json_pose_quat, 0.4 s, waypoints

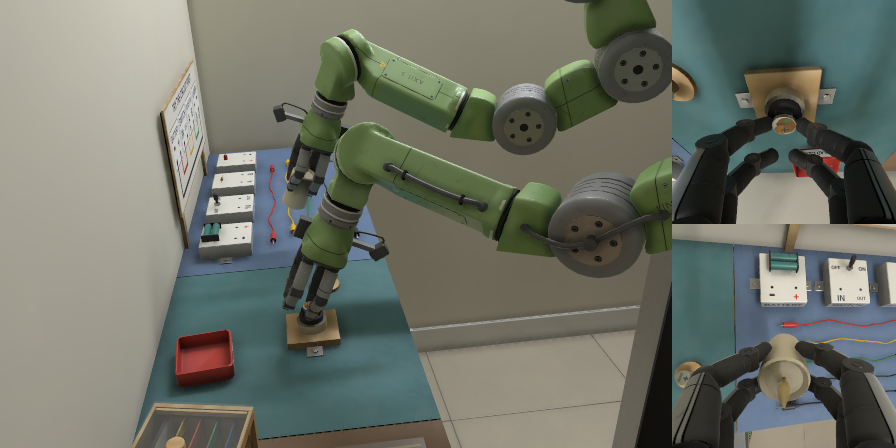R 497 -383 136, 36 -17 -92, -5 -99 16, 22, tips 18 -19 145, 18 19 146, -18 21 145, -18 -20 145. L 524 -97 59, 41 -5 -91, 12 99 0, 21, tips 18 18 147, 18 -19 147, -18 -13 145, -18 13 145. Base. Camera 540 681 569, -9 -89 -44, -99 12 -5
{"right": {"position": [0.497, -0.383, 0.136], "rotation": [0.085, 0.979, -0.007, 0.186], "gripper": 0.022, "thumb": [0.018, -0.019, 0.145], "index": [0.018, 0.019, 0.146], "middle": [-0.018, 0.021, 0.145], "ring": [-0.018, -0.020, 0.145]}, "left": {"position": [0.524, -0.097, 0.059], "rotation": [0.213, 0.057, 0.975, -0.013], "gripper": 0.021, "thumb": [0.018, 0.018, 0.147], "index": [0.018, -0.019, 0.147], "middle": [-0.018, -0.013, 0.145], "ring": [-0.018, 0.013, 0.145]}, "base": [0.000, 0.000, 0.000]}

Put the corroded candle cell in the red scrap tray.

{"right": {"position": [0.497, -0.383, 0.137], "gripper": 0.007, "thumb": [0.017, 0.012, 0.129], "index": [0.021, -0.026, 0.116], "middle": [-0.015, -0.025, 0.114], "ring": [-0.015, 0.026, 0.114]}, "left": {"position": [0.563, -0.083, 0.084], "rotation": [0.221, 0.031, 0.975, -0.007], "gripper": 0.006, "thumb": [0.018, 0.014, 0.145], "index": [0.018, -0.013, 0.145]}}
